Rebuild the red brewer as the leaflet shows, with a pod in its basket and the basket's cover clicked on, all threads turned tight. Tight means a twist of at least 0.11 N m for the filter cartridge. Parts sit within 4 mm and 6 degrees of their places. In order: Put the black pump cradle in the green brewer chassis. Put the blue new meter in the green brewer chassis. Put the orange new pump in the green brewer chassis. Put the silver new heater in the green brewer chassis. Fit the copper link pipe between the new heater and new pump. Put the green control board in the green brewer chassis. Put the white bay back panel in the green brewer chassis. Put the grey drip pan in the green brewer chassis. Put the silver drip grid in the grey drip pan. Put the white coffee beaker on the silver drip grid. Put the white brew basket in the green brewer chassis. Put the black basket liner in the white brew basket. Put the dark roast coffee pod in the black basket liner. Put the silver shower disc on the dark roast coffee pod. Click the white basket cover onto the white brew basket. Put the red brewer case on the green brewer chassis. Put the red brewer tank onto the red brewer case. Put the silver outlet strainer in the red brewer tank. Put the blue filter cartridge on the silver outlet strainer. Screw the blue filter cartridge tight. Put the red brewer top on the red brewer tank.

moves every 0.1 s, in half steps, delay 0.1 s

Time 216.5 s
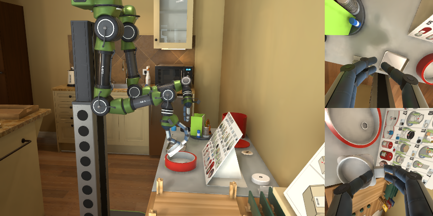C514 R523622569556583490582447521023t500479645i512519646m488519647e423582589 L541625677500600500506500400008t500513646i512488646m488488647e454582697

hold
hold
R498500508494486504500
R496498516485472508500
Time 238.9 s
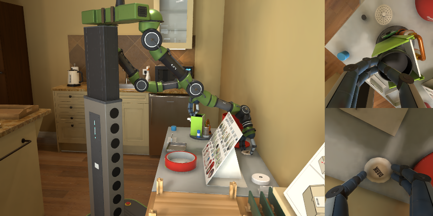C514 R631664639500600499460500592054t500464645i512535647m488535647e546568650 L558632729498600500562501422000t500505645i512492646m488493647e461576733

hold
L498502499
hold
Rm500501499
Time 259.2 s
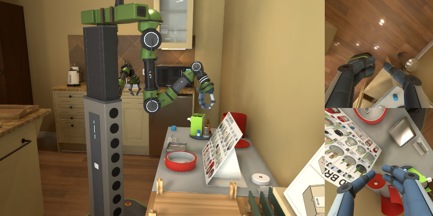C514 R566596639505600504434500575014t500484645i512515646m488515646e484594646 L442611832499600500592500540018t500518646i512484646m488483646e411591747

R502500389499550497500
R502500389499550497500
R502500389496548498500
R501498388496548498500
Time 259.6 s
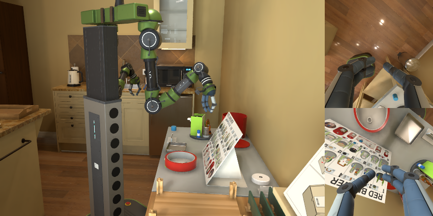C514 R566596621508600503458501591014t500484645i512515646m488515646e487594645 L442611832499600500592500540018t500518646i512484646m488483646e411591747

R501498388496548498500
R501498388497548496500
R501500388497548496500
R500500390497548496500
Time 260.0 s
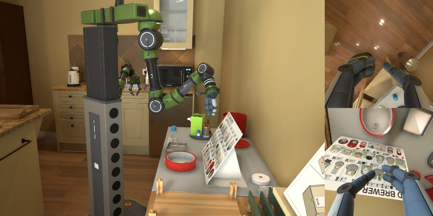C514 R567596602509600499485502599014t500484645i512515646m488515646e494593642 L442611832499600500592500540018t500518646i512484646m488483646e411591748

R500498390498548499500
R500498390498548499500
R501498391496550498500
R501500391496550498500
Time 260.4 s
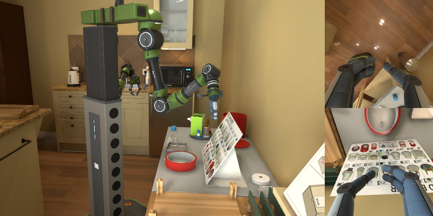C514 R567596584510599496513503599014t500484645i512515646m488515646e502591636 L442611832499600500592500540018t500518646i512484646m488483646e411591748

R501500391496548498500
R500498390496548498500
R500498390496548498500
R500498390496548498500
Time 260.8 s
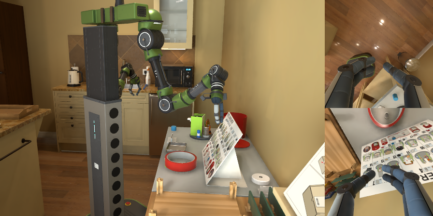C514 R568596563509599492543504590014t500484645i512515646m488515646e511587624 L442611832499600500592500540018t500518646i512484646m488483646e411591748

R501498393496546498500
R500498399496544498500
R499498419496536498500
R499498444498526499500
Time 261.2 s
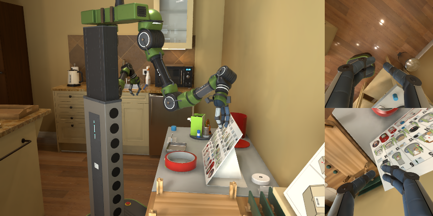C514 R568596548507599488563504577014t500484645i512515646m488515646e517582616 L442611831499600500592500540018t500518646i512484646m488483646e411591748

R497498470 L497500501
hold
hold
hold
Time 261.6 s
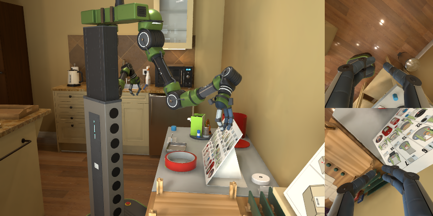C514 R568596540506599487572505570014t500484645i512515646m488515646e520579612 L442611831499600500592500540018t500518646i512484646m488483646e411591748

hold
hold
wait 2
R496498500 L495502502
R495498502
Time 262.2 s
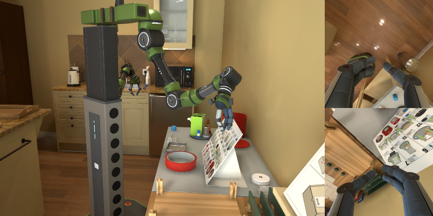C514 R568596540506599487572505570014t500484645i512515646m488515646e520579612 L442611831499600500592500540018t500518646i512484646m488483646e411591748

hold
hold
hold
hold
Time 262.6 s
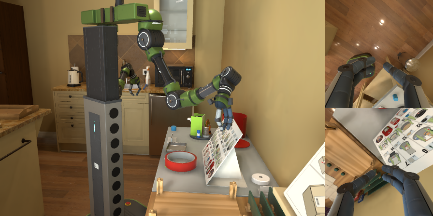C514 R568596540506599487572505570014t500484645i512515646m488515646e519579612 L442612832499600500592500540018t500518646i512484646m488483646e411591748

B496500503
B484501512
B468502524
B454503533
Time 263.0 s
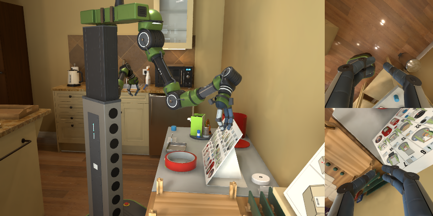C514 R569597542506599487570505571014t500484645i512515646m488515646e518579611 L436612830499600500591501542018t500518646i512484646m488483646e408591746

B448503537
B449503537
B457502531
B471501521
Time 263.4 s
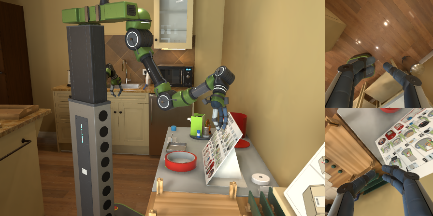C514 R563596541508599488562504578014t500484645i512515646m488515646e508579607 L401611814500600501586500551018t500518646i512484646m488483646e385591729

B487499511
B490494513
B481485525
B468477539
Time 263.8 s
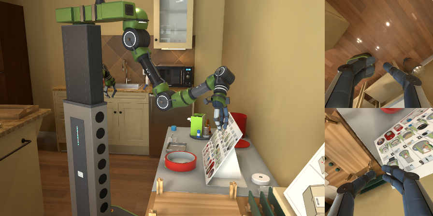C514 R567596544508599488558505581014t500484645i512515646m488515646e506579605 L392612809499600500583501555018t500518646i512484646m488483646e376591721

B461473545
B462475542
B471482531
B486491516
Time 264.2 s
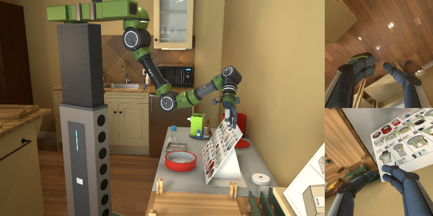C514 R577596542510599490548504588014t500484645i512515646m488515646e510579599 L371610784500600501576500565018t500518646i512484646m488483646e367591698

B490495512
R503492529496500500500 B482491523
B468484538
R493500478 B459480545
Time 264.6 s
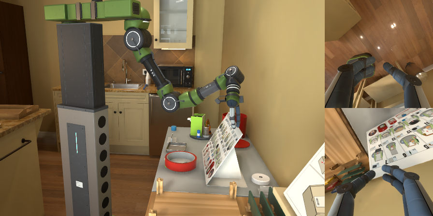C514 R583596551510599488542506590014t500484645i512515646m488515646e512580598 L363614779499600499572502570018t500518646i512484646m488483646e364591689

B458480543
B466484534
B481491519
B492493510
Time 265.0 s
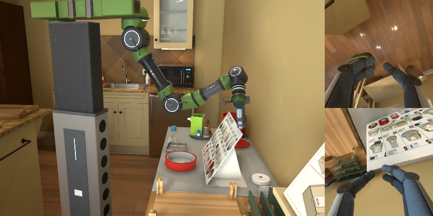C514 R590597546512599492532504595014t500484645i512515646m488515646e514579592 L345610748500600502563499577018t500518646i512484646m488483646e356591664

B492485512
R498496517 B484472522
B476461531
B471455535
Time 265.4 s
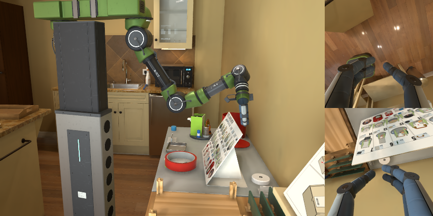C514 R600595556513599490526506596014t500484645i512515646m488515646e523580589 L343614741500600499558501581018t500518646i512484646m488483646e360591650

B469454534
B473460531
B480470524
B490483514
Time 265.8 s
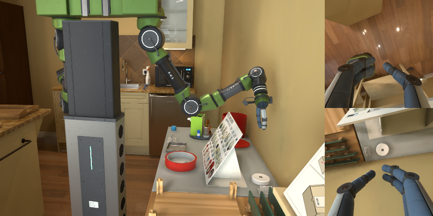C514 R619598551512599493517505598014t500484645i512515646m488515646e536580583 L346610713499600501551500586018t500518646i512484646m488483646e369591629

hold
hold
hold
hold
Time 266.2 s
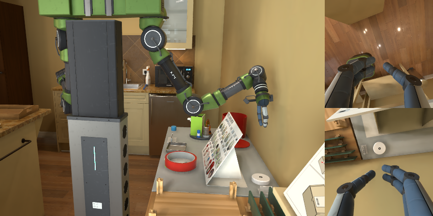C514 R618596555513599492516506599014t500484645i512515646m488515646e537580584 L344612715500600500550501587018t500518646i512484646m488483646e369591628

L507492490
hold
hold
hold
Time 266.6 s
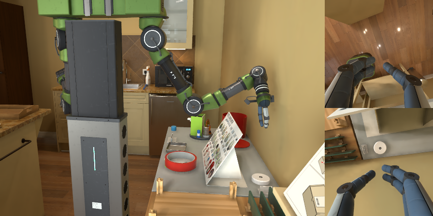C514 R620597554513599493516505599014t500484645i512515646m488515646e538579583 L346611714499600500550500586018t500518646i512484646m488483646e370591628

hold
hold
hold
hold
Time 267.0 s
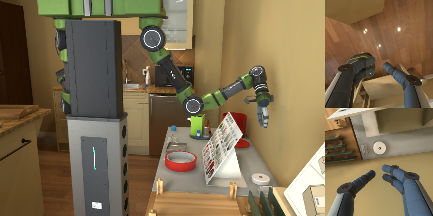C514 R619596555513599492516505599014t500484645i512515646m488515646e538580583 L345612715499600500550501586018t500518646i512484646m488483646e370591628

hold
R498494499 L498494499
R498480499e500482500 L498482499e500482500
R496464498e500466500 L498468499e500466500
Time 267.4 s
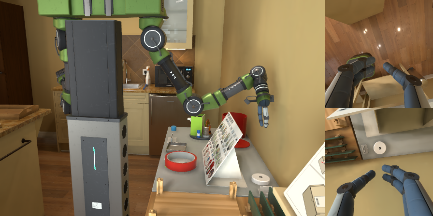C514 R619596554513599492516505599014t500484645i512515646m488515646e538579583 L345611714499600500550501586018t500518646i512484646m488483646e370591628

R496456498e500456500 L496458498e501456498
R497464496e497462501 L497464496e501462498
hold
hold
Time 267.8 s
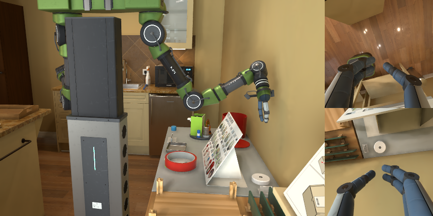C514 R619590554513599492516505599014t500484645i512515646m488515646e538574583 L345605714499600500550500586018t500518646i512484646m488483646e370585628

L498498499
hold
hold
hold
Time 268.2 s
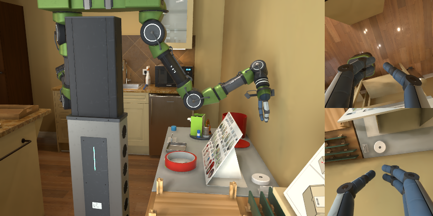C514 R619590554513599492516505599014t500484645i512515646m488515646e538572583 L345605715499600500550501586018t500518646i512484646m488483646e370584628

R497510496t500497500i500503500m500503500
R497528496502500501500t500489500i500511500m500511500
R499558497503500504500t500481500i500519500m500519500
R499582497502502505500t500476500i500525500m500525500
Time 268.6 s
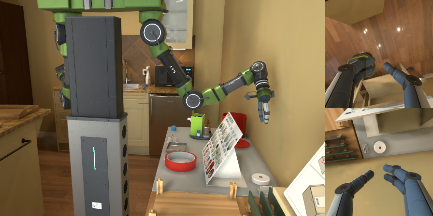C514 R619592554513599493516505599026t500478645i512520646m488520646e537573583 L345605714499600500550500586018t500518646i512484646m488483646e370584628

R499604497504502506500t500473500i500528500m500528500
R497614496504502506500t500474500i500527500m500527500
R498618495504502506500
R500616496504502506500
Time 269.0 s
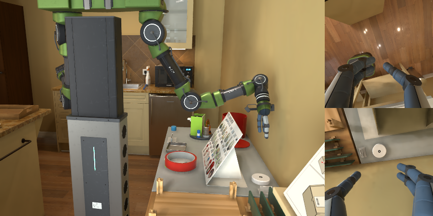C514 R619609554508599495517504598088t500447646i512552647m488552647e535574583 L345605715499600500550500586018t500518646i512484646m488483646e370584628

R499618497504502504500
R499618497506502505500
R499618497504502504500
R500616496504502506500
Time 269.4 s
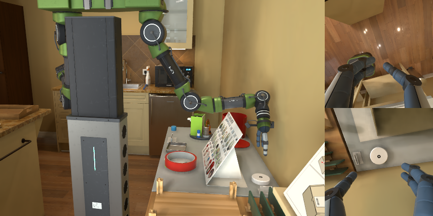C514 R620629554505600497518502598100t500441645i512558646m488558647e534574583 L345605714499600500550500586018t500518646i512484646m488483646e370584628

R499614497504500504500
R500606496504500504500
R497586496503500504500
R497560496503502504500
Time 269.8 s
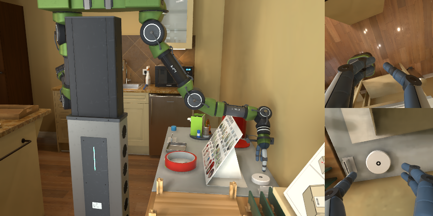C514 R620650553501600499519500598100t500441645i512558646m488558647e541570581 L345605714499600500550500586018t500518646i512484646m488483646e370584628

R496532498
hold
hold
hold
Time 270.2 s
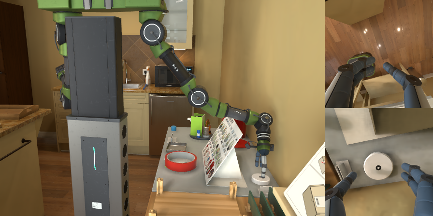C514 R620655553500600500519500598100t500441645i512558646m488558647e543569581 L345605714499600500550501586018t500518646i512484646m488483646e370584628

hold
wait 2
R499504497
R501510498
R502520496
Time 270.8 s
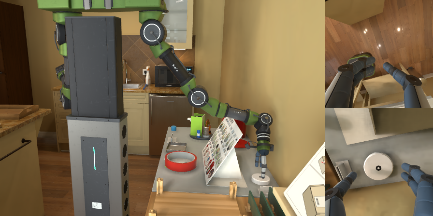C514 R620655553500600500519500598100t500441645i512558646m488558647e543569581 L345605715499600500550500586018t500518646i512484646m488483646e370584628

R502528496499498497500
R501534498
R499536497
R498532499
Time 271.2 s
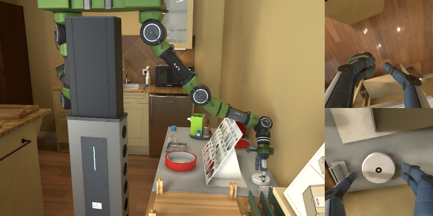C514 R620660553500600500519500598100t500441645i512558646m488558647e546566581 L345605714499600500550500586018t500518646i512484646m488483646e370584628

R498524499
R498514499
hold
hold
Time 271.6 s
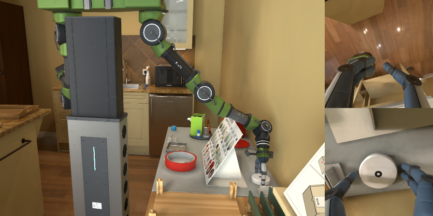C514 R620664553501600500519500598100t500441645i512558646m488558647e550563580 L345605715499600500550500586018t500518646i512484646m488483646e370584628

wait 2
Rt500505500i500494500m500495500
hold
Rt500505500i500494500m500495500
Rt500505500i500494500m500495500
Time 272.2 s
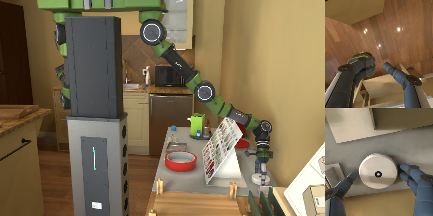C514 R620664553501600500519500598093t500444645i512554646m488555647e551562580 L345605715499600500550500586018t500518646i512484646m488483646e370584628

Rt500505500i500494500m500495500
Rt500505500i500494500m500495500
Rt500505500i500494500m500495500
Rt500501500i500499500m500495500
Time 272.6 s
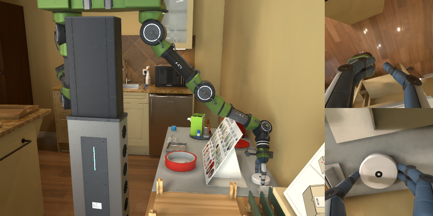C514 R620664553501600500519500598081t500449645i512548646m488548647e551562580 L345605715499600500550500586018t500518646i512484646m488483646e370584628

Rm500499500
Rt500506500i500495500m500497500
Rt500513500i500491500m500493500
Rt500516499i500488500m500490500
R499494497i500488500m500489500
R499484497i500486500m500488500
R500460500
R499430506t500514500
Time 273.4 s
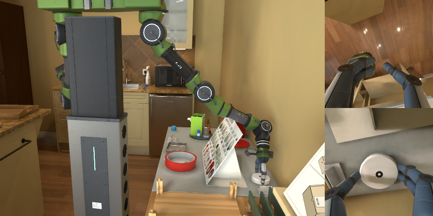C514 R620663553501600500519500598079t500452645i512548646m488548647e550563580 L345605715499600500550500586018t500518646i512484646m488483646e370584628

R503402526500496500500
R506386550500492500500
R509384574502486501500
R514390592502484501500
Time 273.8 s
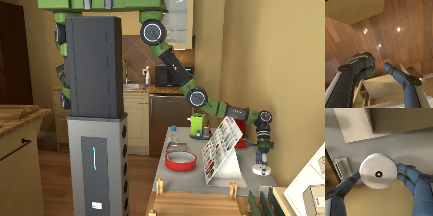C514 R621650557501600499517500599079t500451645i512547647m488547647e541570583 L345604714499600500550501586018t500518646i512484646m488483646e370584628

R516398602502482501500
R518402606500482500500
R516402607500480500500
R515404608500480500500
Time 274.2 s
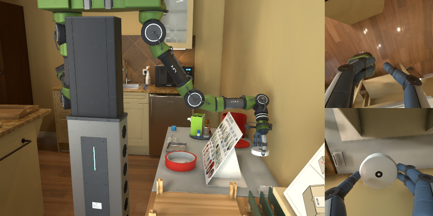C514 R624633573501600500507500600079t500451645i512547647m488547647e538572589 L345605715499600500550501586018t500518646i512484646m488483646e370584628

R513412612502480501500
R513424621502478501500
R513444630502476501500
R509468637502474501500
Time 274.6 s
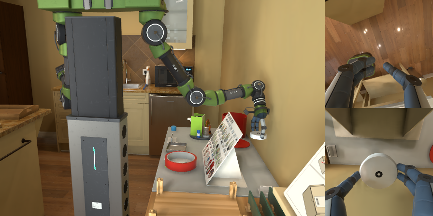C514 R627618591501600500496500600079t500451645i512547647m488547647e540570596 L345605714499600500550501586018t500518646i512484646m488483646e370584628

R505486640500474500500
R501494640500474500500
R497496640500474500500
R490496639502472501500
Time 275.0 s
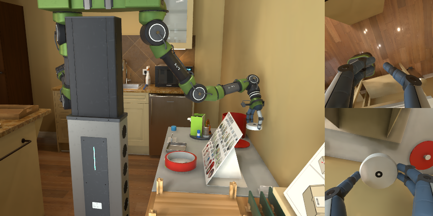C514 R628614615501600499481501598079t500451645i512547647m488547647e543567606 L345605715499600500550501586018t500518646i512484646m488483646e370584628

R483498635502472501500
R478498632503472499500
R471498629501474498500
R465496626501474498500
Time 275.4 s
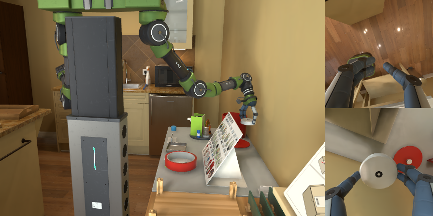C514 R627614638500600500465500594079t500451645i512547647m488547647e543564616 L345605714499600500550501586018t500518646i512484646m488483646e370584628

R458496622500472500500
R452498617502472501500
R445498613502472501500
R437498611502474501500
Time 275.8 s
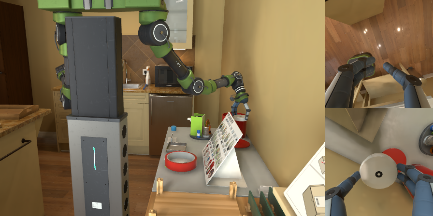C514 R621614659500600499451501587079t500451645i512547647m488547647e541561625 L345605715499600500550501586018t500518646i512484646m488483646e370584628

R431496609500474500500
R426498606501472498500
R421498603503472499500
R414498600502472501500
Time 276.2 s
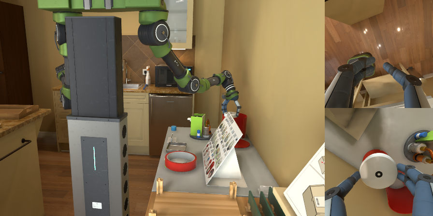C514 R610614678500600500438501579079t500451645i512547647m488547647e536561633 L345605714499600500550501586018t500518646i512484646m488483646e370584628

R408498597502474501500
R405498595500474500500
R399498592500472500500
R396496591500472500500
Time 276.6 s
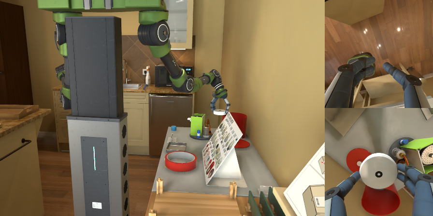C514 R596614695501600500427500568079t500451645i512547647m488547647e528561639 L345605715499600500550501586018t500518646i512484646m488483646e370584628

R392496589502472501500
R390498588502474501500
R395498583502474501500
R400500577500476500500
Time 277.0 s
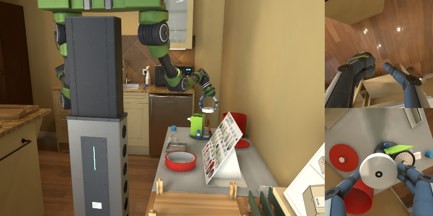C514 R578614710501600500417500555079t500451645i512547647m488547647e520561644 L345605715499600500550501586018t500518646i512484646m488483646e370584628

R417512561500480500500
R443528541502486501500
R469540522
R486542506
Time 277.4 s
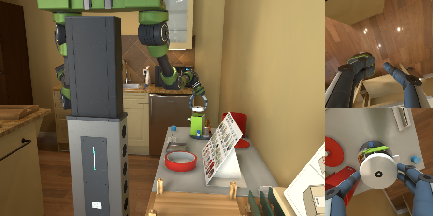C514 R564616722501600500411501545079t500451645i512547647m488547647e514559650 L345605715499600500550500586018t500518646i512484646m488483646e370584628

R496532500
R499518497
hold
hold
